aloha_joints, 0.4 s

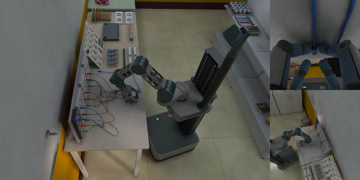R joints -16 54 43 104 8 70 124, 389 -117 827, -50 33 -80, -86 -27 43, 31, tips 0 -25 157, 25 0 157, 0 25 158, -26 0 157. Torso joints 578. Base. Camera 752 764 2189, -23 -57 -79, -94 33 4
[-0.280, 0.949, 0.753, 1.816, 0.139, 1.214, 2.164, 0.19, 0.000, -0.025, 0.157, 0.025, 0.000, 0.157, 0.000, 0.025, 0.158, -0.026, 0.000, 0.157, 0.578, 0.000, 0.000, 0.000]

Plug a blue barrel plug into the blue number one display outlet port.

[-0.282, 0.952, 0.755, 1.819, 0.136, 1.205, 2.165, 0.08, 0.000, -0.013, 0.158, 0.014, 0.000, 0.158, 0.000, 0.013, 0.158, -0.014, 0.000, 0.157, 0.578, 0.000, 0.000, 0.000]
